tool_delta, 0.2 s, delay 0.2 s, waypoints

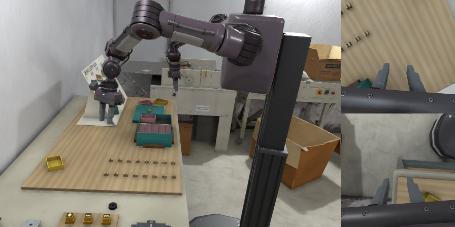R 64 508 1643, 11 99 2, 18 0 -98, 35. L -236 462 1009, -10 99 -14, -82 0 58, 35. Base. Camera 592, 2 38 92, 100 -6 0

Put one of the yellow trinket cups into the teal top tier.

R475517498503496465500 L559507526496505520501 B500500500
